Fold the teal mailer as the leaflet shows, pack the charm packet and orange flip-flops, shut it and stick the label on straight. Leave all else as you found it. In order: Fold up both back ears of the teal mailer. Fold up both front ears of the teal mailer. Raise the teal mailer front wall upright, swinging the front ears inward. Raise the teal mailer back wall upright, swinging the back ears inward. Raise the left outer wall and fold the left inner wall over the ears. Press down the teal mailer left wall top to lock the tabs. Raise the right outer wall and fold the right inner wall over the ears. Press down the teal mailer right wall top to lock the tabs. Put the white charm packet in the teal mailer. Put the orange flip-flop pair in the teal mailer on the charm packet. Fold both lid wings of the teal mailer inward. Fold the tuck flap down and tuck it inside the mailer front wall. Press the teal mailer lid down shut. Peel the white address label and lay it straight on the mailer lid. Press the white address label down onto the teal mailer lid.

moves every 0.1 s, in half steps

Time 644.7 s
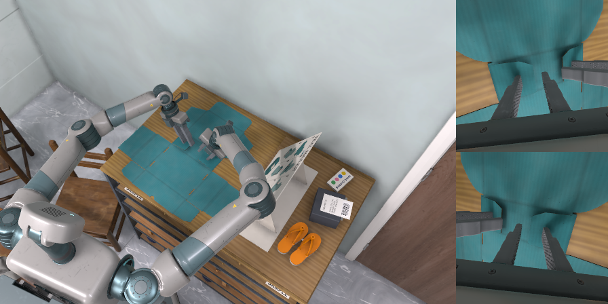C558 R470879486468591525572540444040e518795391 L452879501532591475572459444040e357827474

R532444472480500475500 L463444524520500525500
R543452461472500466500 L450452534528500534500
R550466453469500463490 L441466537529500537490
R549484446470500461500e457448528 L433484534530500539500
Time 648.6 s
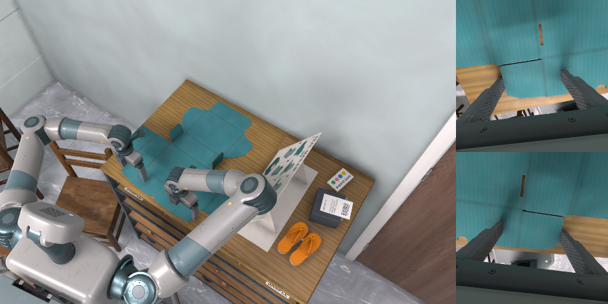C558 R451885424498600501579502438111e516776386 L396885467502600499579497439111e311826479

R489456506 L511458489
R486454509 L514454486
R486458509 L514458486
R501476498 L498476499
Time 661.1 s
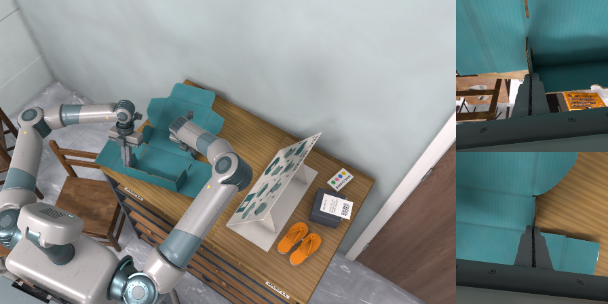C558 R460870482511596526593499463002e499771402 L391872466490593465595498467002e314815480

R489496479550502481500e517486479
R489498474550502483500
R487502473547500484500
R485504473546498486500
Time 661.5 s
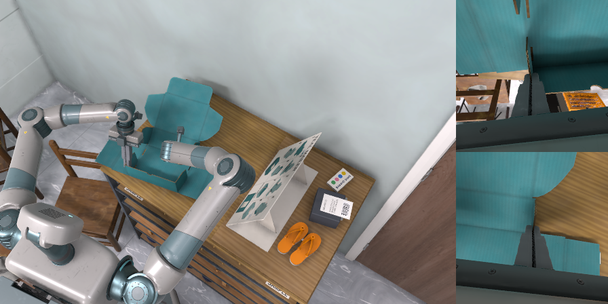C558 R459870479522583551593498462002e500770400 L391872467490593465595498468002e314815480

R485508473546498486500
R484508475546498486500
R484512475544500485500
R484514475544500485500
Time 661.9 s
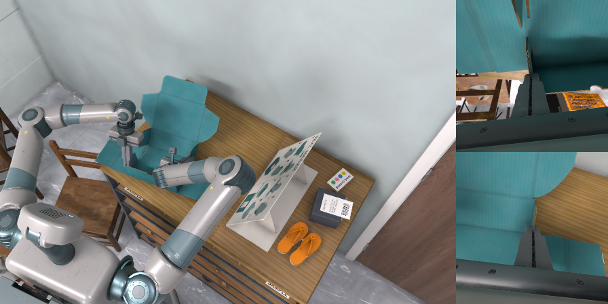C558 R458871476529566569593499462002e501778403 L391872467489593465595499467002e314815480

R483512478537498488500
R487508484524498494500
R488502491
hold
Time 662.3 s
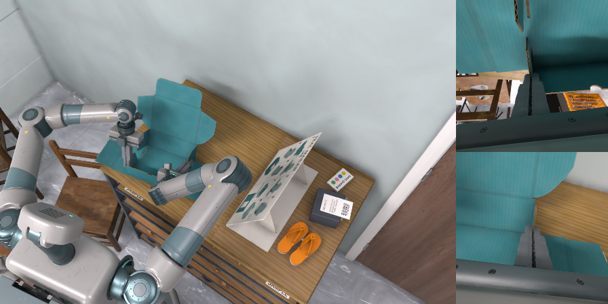C558 R457873473534549581592499462002e499787408 L391872467489593465594499467002e315815480

hold
hold
R491500490501498503500
R489500483504498501500
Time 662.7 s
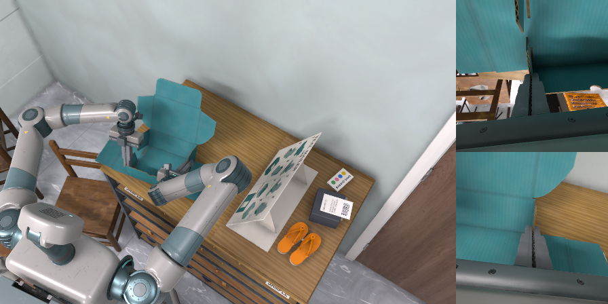C558 R457873472534548581592499461002e498787409 L391872467489593465594499467002e315815480

R490500477508500501500
R490500475509500499500
R488498480509498499500
hold
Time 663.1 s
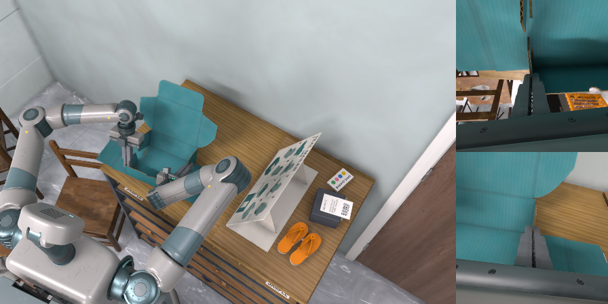C558 R457873469537547580591499459002e498789409 L392872466488593466594500466003e315814480

hold
hold
R490500488502500501500 L495516507502494501521
R489502479497504503500 L496510509
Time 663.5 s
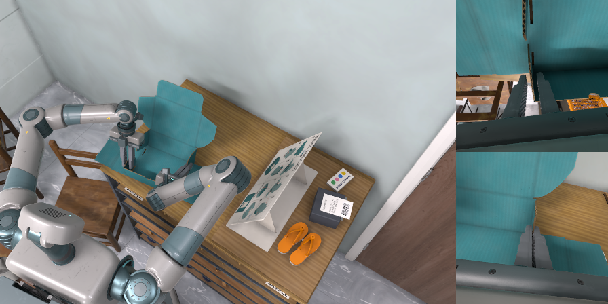C558 R456873469536546581591501460002e498789410 L391874468488593466595501467024e315815480

R499504476493508502500 L502470511505496498500
L505426521511500494500
L492408538514504491500
R500500494 L468420554515506489486e457444494
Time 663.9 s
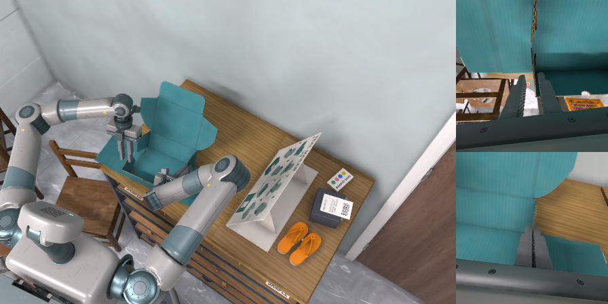C558 R456873466538549578590500456002e498789410 L391864472491595472594499467022e314810480

L441454570515506489500e433460489
L419488578514506491500e416480485
L406512582514504491500
L404518583514504491500
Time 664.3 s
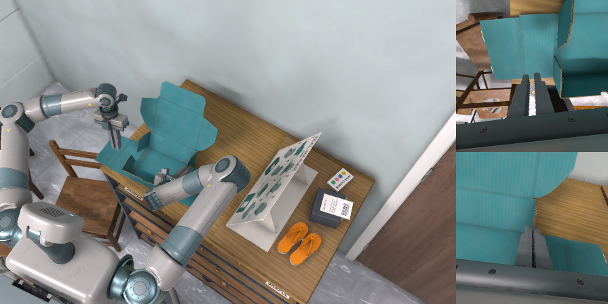C558 R456873466538550578590500456002e498789410 L380861483496598478593496464010e301806478

L402520582514504491500
L403524579514506491500
R501498498504500501500 L410540573514506491500
R503500497 L421560562516506491500
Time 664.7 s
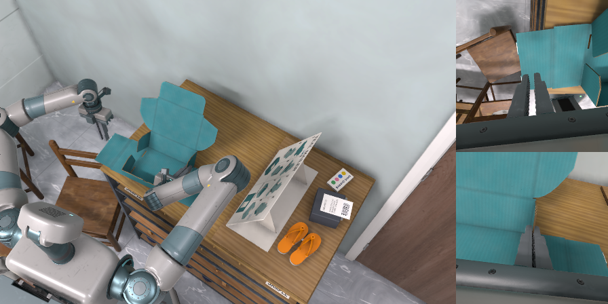C558 R456873466538550578590501456002e498789410 L363867498502599487592493461010e286809473

R503498497507500505500e510504495 L440584544516506491500e439536474
R506500496506500507500e514502492 L460600525514506492500
L476598512512504492500
L485586505511504494500
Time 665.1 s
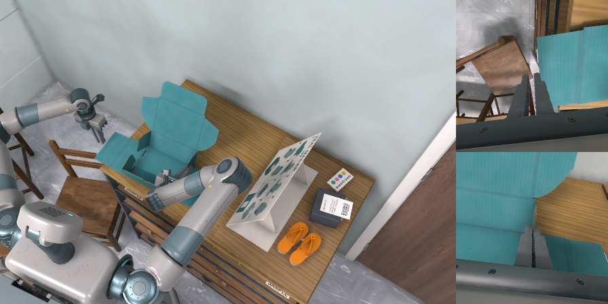C558 R456873466536550579590504456002e500789408 L356883503506600494590492458010e276815469

R501498498504500501500 L492556503
L496528499
hold
hold
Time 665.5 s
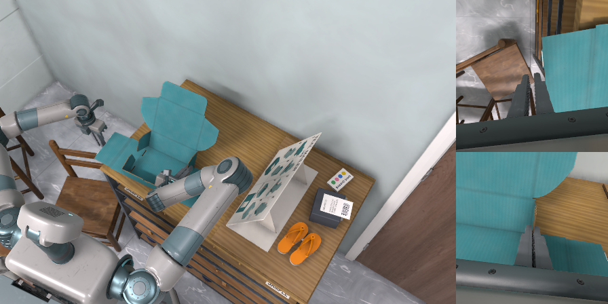C558 R456873466536550579590504457002e500789408 L355888503507600496590492457010e274818467

L501498498
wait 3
L503498497
hold
hold
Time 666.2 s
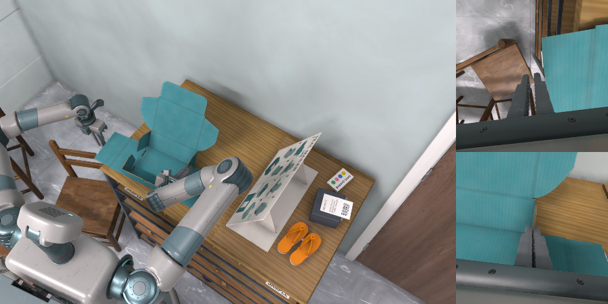C558 R456873466536550579590504457002e500789408 L355888503507600496590492457010e274818468

hold
L497460497499500502500
L496420494499500504500
L498386489498500506500
L509378476498502506524
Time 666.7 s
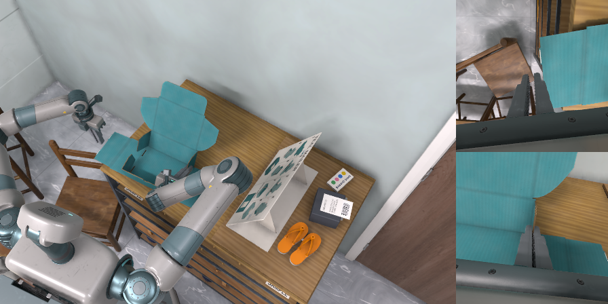C558 R456873466536550579590504457002e500789408 L354879503506600496590493457010e274815468

L534396457495502507500
L558416439495502507500
L576436424495502507500e566466530
L585448417497502507500e572466530
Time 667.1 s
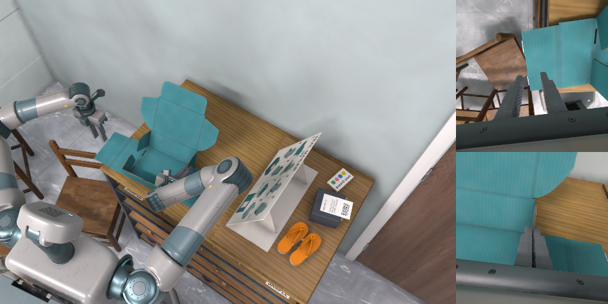C558 R456873466536550579590504457002e500789408 L362864495503600494590495456034e281808471

L589452414497502507500e583464530
L589456412
R501500498503500499500 L589462412495500507500
R501500498501500498500 L588472410496500505500
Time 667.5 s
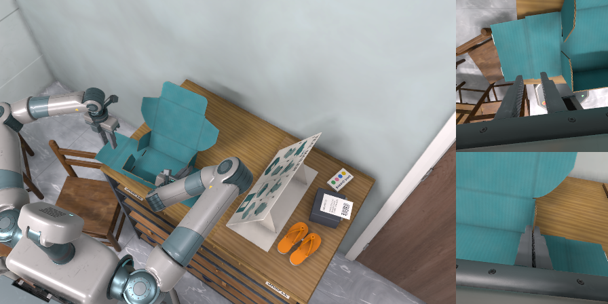C558 R456873466536550579590504456002e500789408 L376856481499600493589498455034e294802476

R498500499 L585498408495502507500
R498500499499500497500 L577526412496502505500
R498500499 L557560434
L536584462e539540509
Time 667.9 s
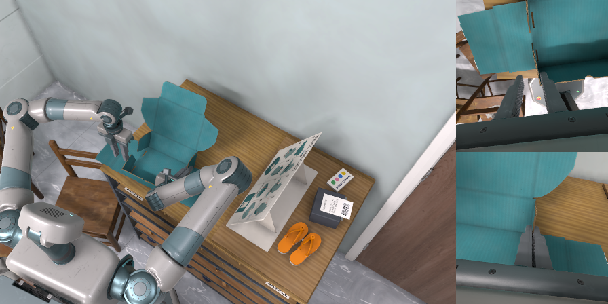C558 R456874466536551578590502457002e499789409 L389859467495599491589500455034e308803479

L517590485e519550505
L507578498e507546503
L504552501e502532501
L502526501500500500500e502518501
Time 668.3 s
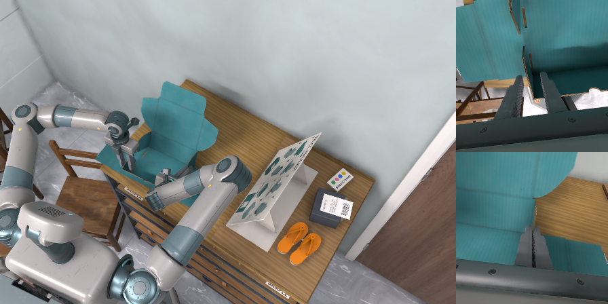C558 R456874466536551578590502457002e499788409 L391872466495599490589500455034e310810479

hold
L499498497500500500488
L499498497
hold
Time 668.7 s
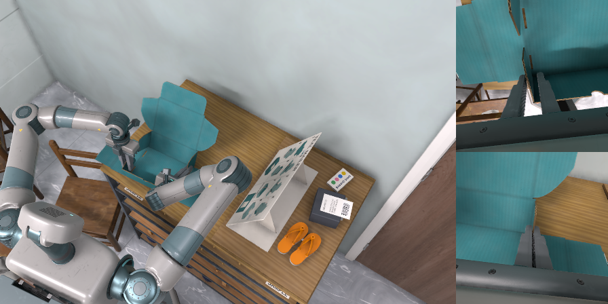C558 R456874466536551578590502457002e499788409 L391873466495599490589500455022e310810479

hold
L501498498500500500478
hold
hold
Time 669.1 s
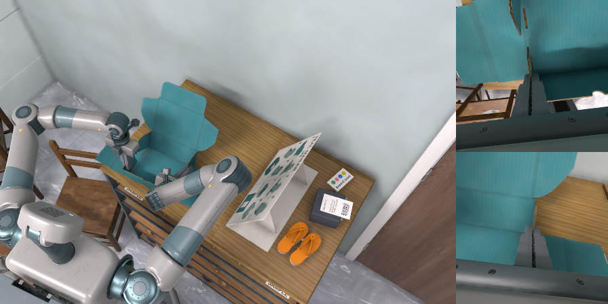C558 R456874466536551578590502457002e499788409 L391874466495599490589500455002e310810479

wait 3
R500498500
R502498511504498500500 L505500504496496500500
R503498525504494500500 L508500512492492503500
R505496538504490500500 L510502519487490506500
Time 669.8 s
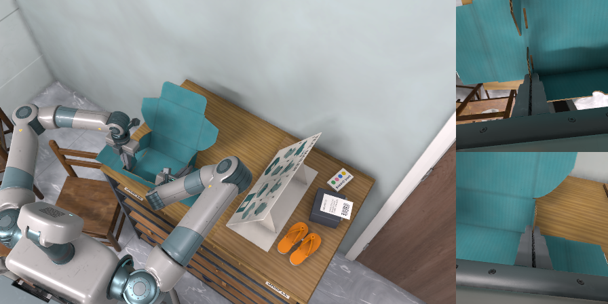C558 R456874467536551578590502457002e499788408 L391874467494599488590500456002e311811480

R505496543504490500500 L511502521486490508500
R503496542504488500500 L511502521485490505500
R505496538501490503500e524508481 L509500521487490506500
R505494532489492506500e535502471 L506500513
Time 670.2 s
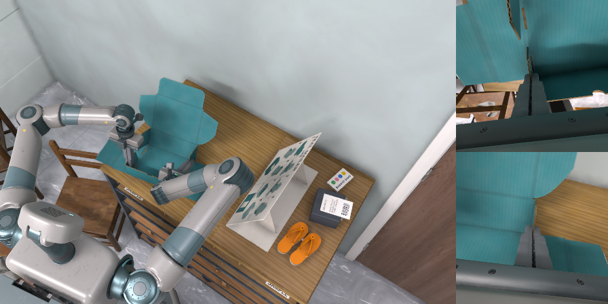C558 R457874474532550580593502462002e501787406 L393874470492598481592500460002e314812480

R507492526474496511500e533482465
R507490520464498516500e523454464
R507488520459500517532
R502480516465502514500
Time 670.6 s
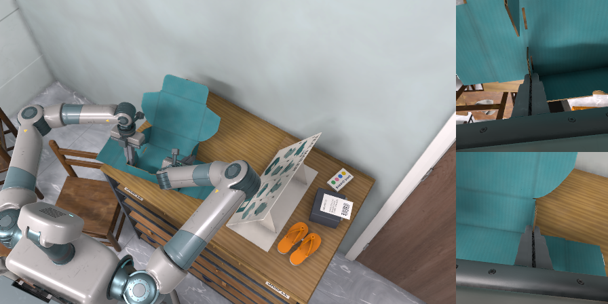C558 R458873478526564572593502464002e505781401 L394874472491597479593500462002e315812480

R499472513469504507500
R498474510469502507500
R501482509466502510500
R504490512463500514500
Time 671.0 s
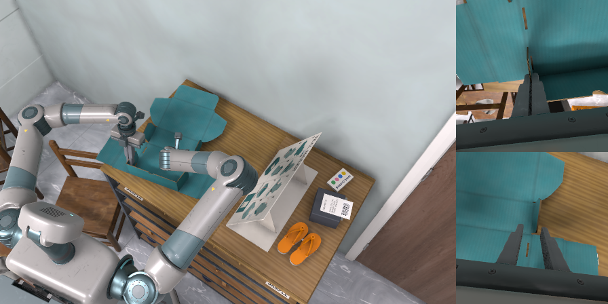C558 R459870481523580556593499463034e502772399 L394874472491597478593500462002e315812480

R506494513462500515500
R506496513461500517500
R504496512461500517500
R504496512461500517500
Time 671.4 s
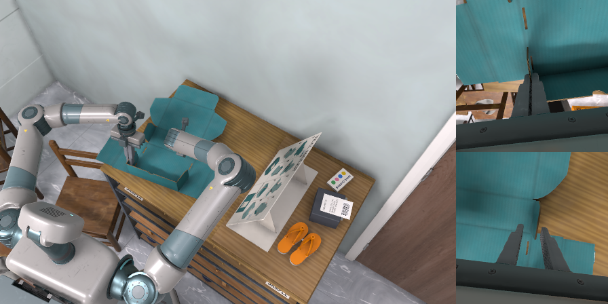C558 R460869483515592537593499462034e500771400 L394874472491597478593500462002e315812480

R504496512461500517500
R504498512459500517500
R502498511462500515500
R500498506472500511500e474530533
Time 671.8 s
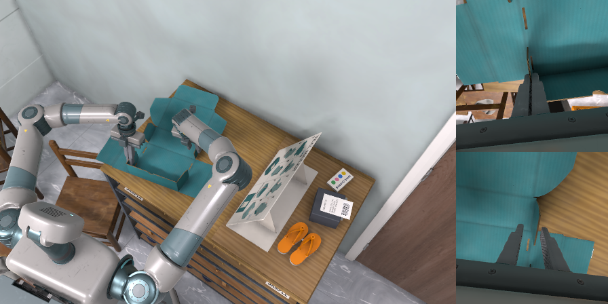C558 R461869486506599515593500462034e498777405 L394874472491597478593500462002e315812480

hold
hold
R501498496
hold
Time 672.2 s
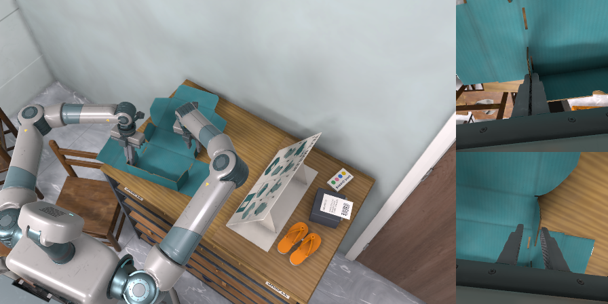C558 R461869486504600508593500463034e496778407 L394874472491597478593500462002e315812480

hold
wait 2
R501498496 L499500497
R503498497
hold
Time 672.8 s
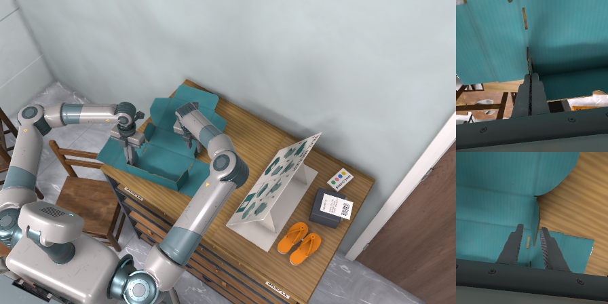C558 R461869486504600508593500462034e496778407 L394874472491597478593500462002e315812480

hold
hold
R502502505490500505500
R506506511477500510500
R509512516466500515500
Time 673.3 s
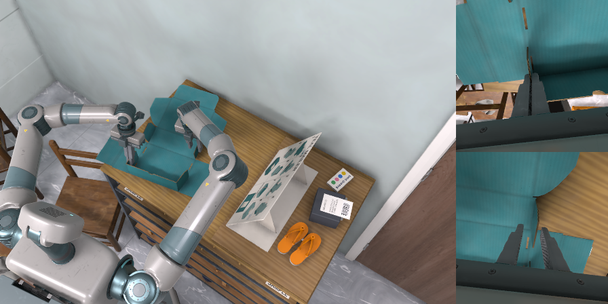C558 R462869487502600504593500462034e495780409 L393874472491597478593500462002e315812480

R508514518462500515500
R506514517462500515500
R504510517465500514500
R503508510474500511500
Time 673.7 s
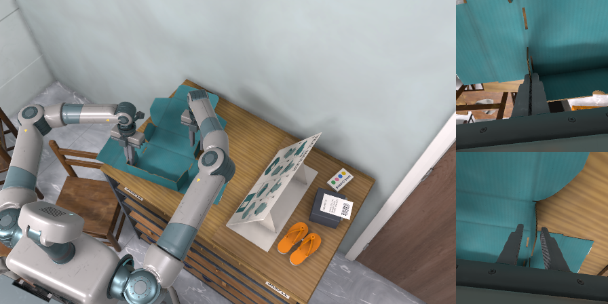C558 R463871491493598482593500462034e484792419 L393874472491597478593500463002e315812480

hold
hold
R501496496500500500482
hold
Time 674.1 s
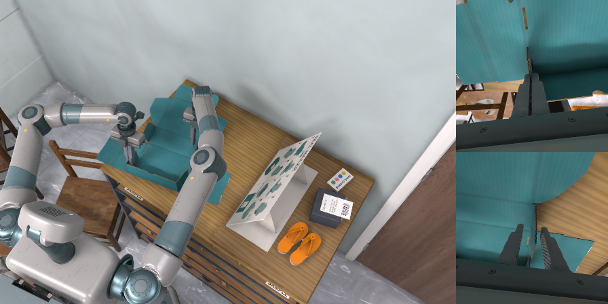C558 R463872491490597476593501462027e479796423 L393874472491597478593500462002e315812480

hold
hold
R500498496501500498484
hold
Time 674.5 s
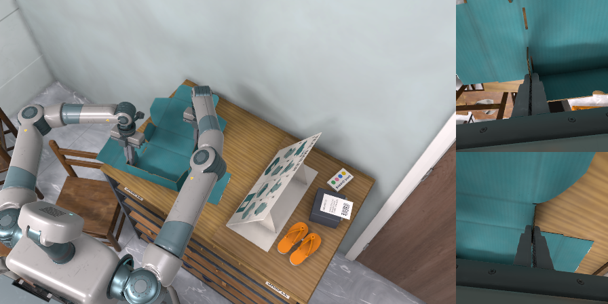C558 R464872491490597476593500462002e479796423 L393874472491597478593500462002e315812480

hold
hold
R500498496502500501500
R498496493510500497500
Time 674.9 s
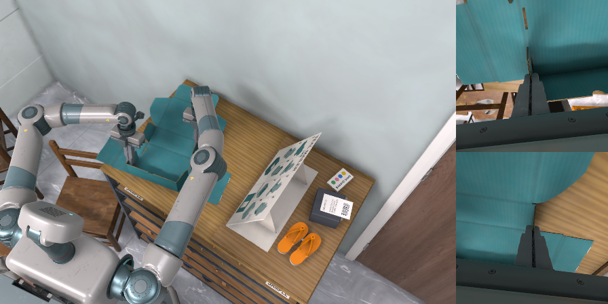C558 R463872491491597477593500462002e479796422 L393874472491597478593500462002e315812480

R496492488520500493500
R495490481530500488500
R492488476538500485500e572428440
R491488473542498484500e566424435
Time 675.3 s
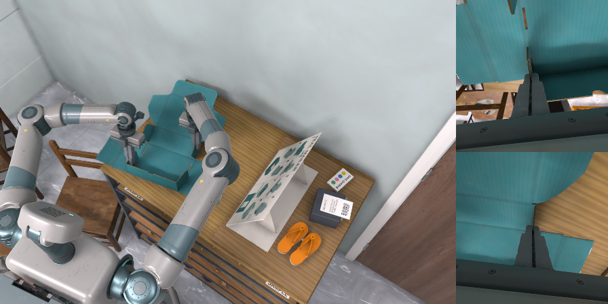C558 R463871489497600491592500462002e489787415 L393874472491597478593500462002e315812480

R490490470545498483500
R490490470545498483500
R488492470546500481500
R488494470546498481500
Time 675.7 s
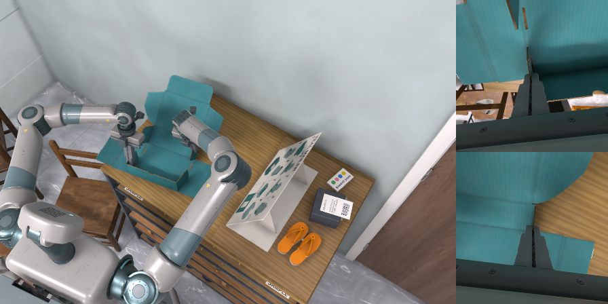C558 R461869485509597521592500462002e498774404 L393874472491597478593500462002e315812480

R489498468546498481500e520464465
R489500468543498482500e525492473
R489502468543498482500e523510485
R488504470543500482500 L501500498500498500500
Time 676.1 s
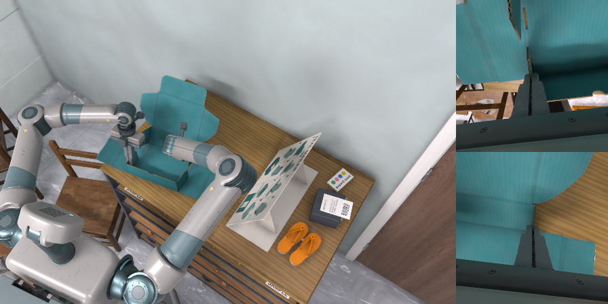C558 R459869480519587546593500462002e501769399 L393874472491597478593500462002e315812480

R487508472543498482500
R487510473544498480500
R487512473544498480500
R487514473544498480500
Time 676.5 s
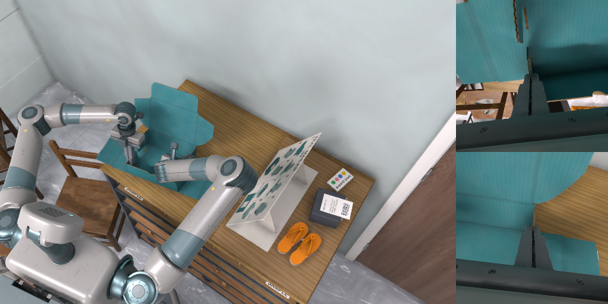C558 R457870475528569567592500462002e502775401 L393874472491597478593500463002e315812480

R488516476543498482500
R489516479540498485500
R491512486528498489500
hold
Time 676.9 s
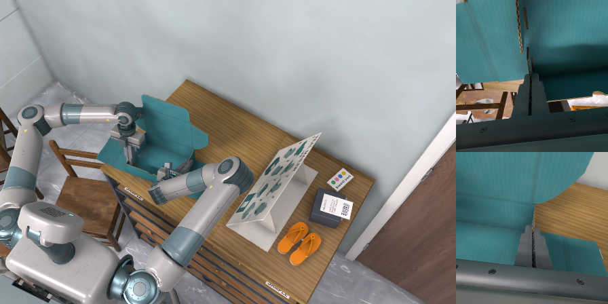C558 R456873472533550580592500462002e500786407 L393874472491597478593500463002e315812480

hold
hold
hold
R497500497 L501500498500500500522
R496500494498500499500 L500492500
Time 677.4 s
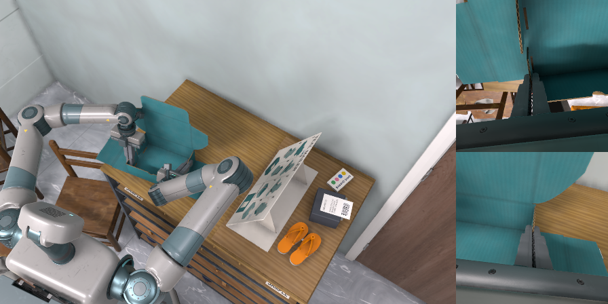C558 R456872472533549581593500462002e500787408 L393874472491597478593500463019e315812480

L502460507503500497500
R500502496500502500500 L502420518506500496500
L490398532509500493500
L470404544510500491486
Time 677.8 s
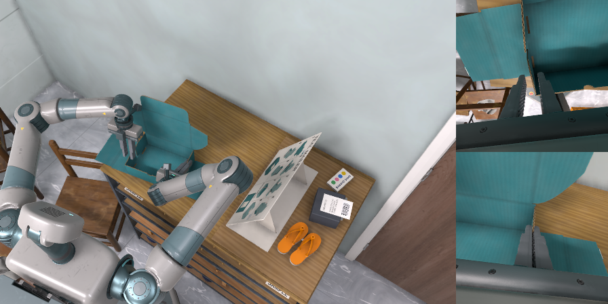C558 R456872472533550580593500462002e500787408 L393863475494598481593499463022e314807480

L439440558510500491500e432468489
L415478566510500491500
L397506572509500493500
L392518574509500493500
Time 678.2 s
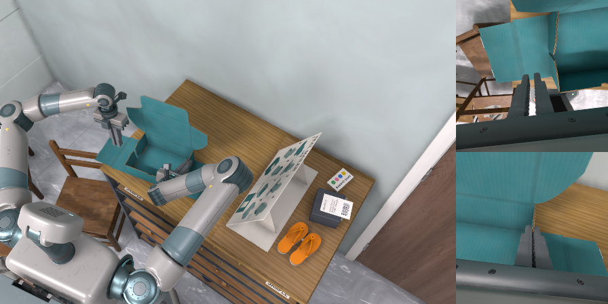C558 R455872472533550580593500462002e500787408 L380859486499599486593496463010e301804477

L392522574507500492500
L393524572509500493500
R501502496501500503500 L400538566509500493500
R503502497502500505500 L409556559511500494500
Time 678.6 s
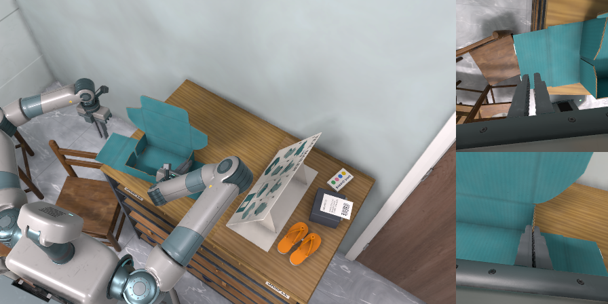C558 R455872472532550580593501462002e500787408 L362864498503599490592493462010e284808473

R504502495503500508500 L431582540509500493500e434538470
R506502496 L454598525509500493500e453540478
R506502496502502505500e506506496 L474602511508500495500
L483590506508500495500
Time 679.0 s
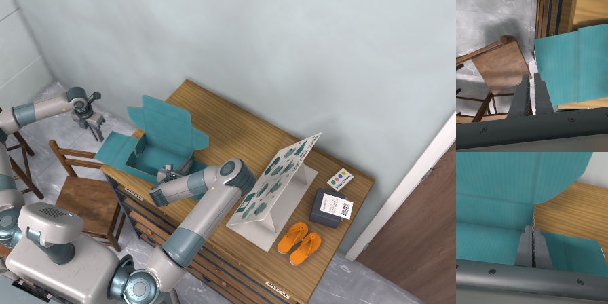C558 R456872472531550581593504462002e502788406 L354880503507600495592491462010e274814468

L490558503
hold
hold
hold
hold
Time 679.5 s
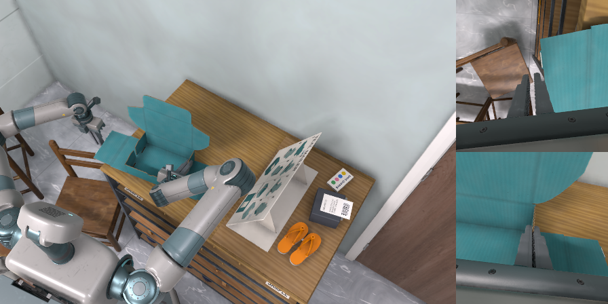C558 R456872472531550581592505462002e502788406 L353886504509600497592491462010e272816467

hold
hold
L501496496
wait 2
L509494486497500497500
L517488479494500493500
L519472477493500491500
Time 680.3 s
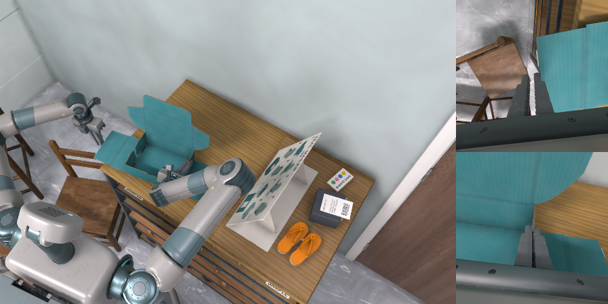C558 R456872472531550581592505462002e502788406 L355885502511599495592488462009e272817467

L519456484495500490500
R501504498501500498500 L523444485495500490500
R501504498501500498500 L529436485496500488500
R500504500501500496500 L536432484494500487500
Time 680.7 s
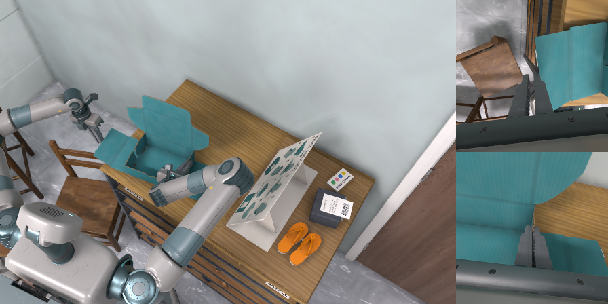C558 R456872472532550581592503462002e501787406 L357876500516598493591482463009e271815466

R500504500 L541428482495500485521
R500504500501500498500 L544428480495500485500
R500504500501500498500 L545430479496500483537
R501504498501500498500 L552438477496500483500
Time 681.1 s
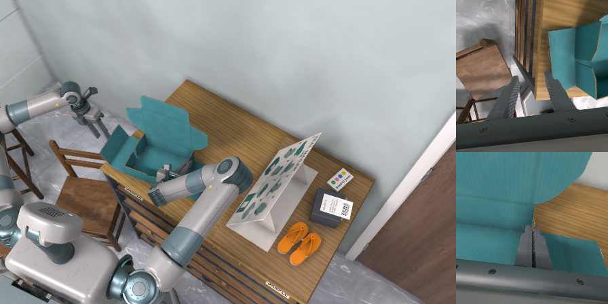C558 R456872472532549581593501462002e500787407 L364865498524596490589474464049e272812467

R501504498501500496500 L557446475496500483516
L565454471495500485500
L572460468494500487500
R501504498 L583464463495500490500
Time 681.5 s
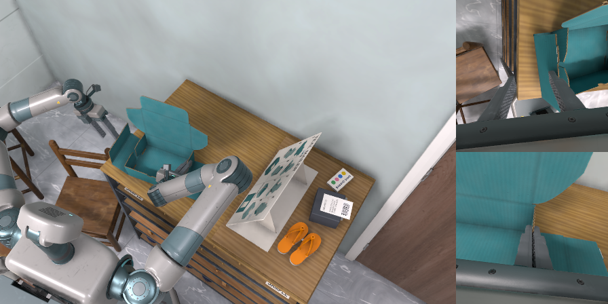C558 R455872472533549581593500462002e500787408 L374858493532594487587465465065e276811469

L592470460497500492500
L595480459
L590490460e565494527
L580500464e560496523
